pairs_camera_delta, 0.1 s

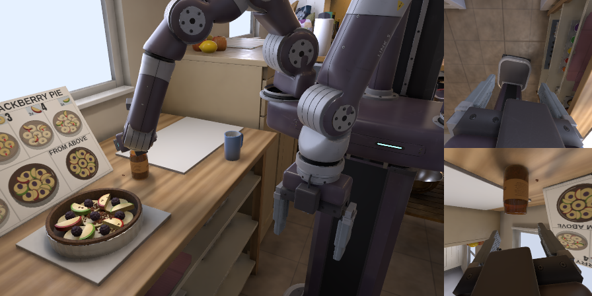R -258 -23 933, -30 3 95, -89 34 -29, 82. L 147 150 535, 0 91 42, -81 -25 53, 94. Base. Camera 502, 0 -91 -42

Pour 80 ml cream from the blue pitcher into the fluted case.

R: position x=-7 y=-43 z=+11 rotation rx=+6.0 ry=-4.8 rz=-15.8 | L: position x=+0 y=+0 z=+0 rotation rx=+0.0 ry=+0.0 rz=+0.1 | base forward=+0 left=+0 turn_left=+0.0
